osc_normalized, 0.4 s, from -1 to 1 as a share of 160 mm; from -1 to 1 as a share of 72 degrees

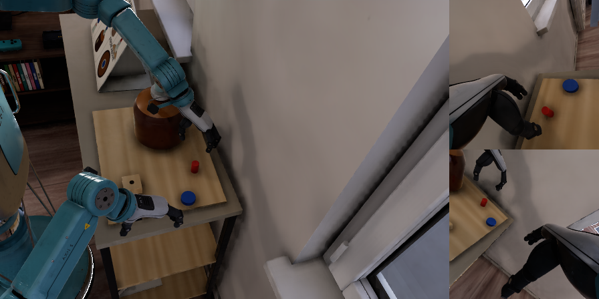R 402 -296 169, 0 0 -100, 100 0 0, 96, tips 15 -12 123, 21 106 124, 4 106 125. L 593 -46 129, -1 1 -100, -77 64 1, 69, tips 15 -5 124, 24 -88 125, 6 -89 125. Camera 311 -713 955, 32 57 -76, 93 -34 14

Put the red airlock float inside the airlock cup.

[0.000, 0.000, 0.000, 0.000, 0.000, 0.000, -1.00, 0.000, 0.000, 0.000, 0.000, 0.000, 0.000, 0.000, 0.000, 0.000, 0.004, -0.077, -0.253, -0.006, -0.002, 0.060, -0.44, 0.000, 0.000, 0.000, 0.000, 0.000, 0.000, 0.000, 0.000, 0.000]
